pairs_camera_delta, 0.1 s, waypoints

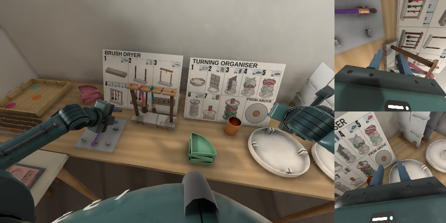R 405 8 498, 45 -9 89, 83 41 -38, 37. L -217 20 618, 24 2 97, 36 -93 -8, 42. Base. Head 10 46. Camera 575, 0 -70 -72

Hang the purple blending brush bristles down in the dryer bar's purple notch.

R: position x=-1 y=+0 z=+1 rotation rx=+0.0 ry=+0.4 rz=-0.4 | L: position x=-19 y=+9 z=+4 rotation rx=-2.4 ry=+0.0 rz=-17.8 | base forward=+0 left=+0 turn_left=+0.0 | head pan=-0.2 tilt=-0.1
